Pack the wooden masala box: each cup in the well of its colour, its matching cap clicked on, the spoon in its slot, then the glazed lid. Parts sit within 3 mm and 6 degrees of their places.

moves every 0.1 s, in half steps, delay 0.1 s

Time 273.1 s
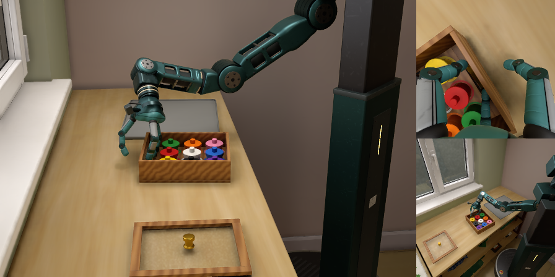C522 R455665637486594468452521585076t500453652i540523653m460523653e517624691

R500500507
R500498503m498501500
R500488500
R502472499
R503450498
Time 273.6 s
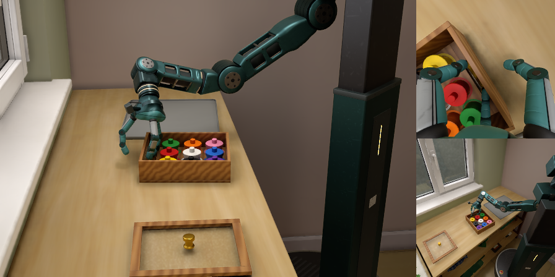C522 R455663638486594468452521585077t500453652i540523653m459524653e517624692

R502434496501500502500
R505440494511500505500
R507458493522502507500
R507474493523504508500
R507482495517502507500
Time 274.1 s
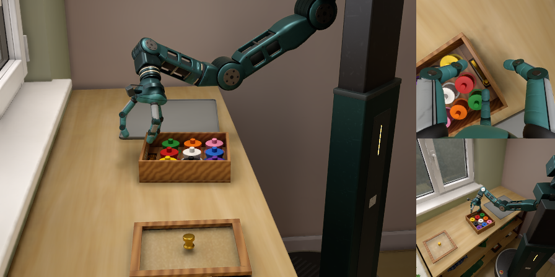C522 R456650637482596478452511587078t500453652i540523653m459524653e516621687

hold
hold
R500500500
hold
hold
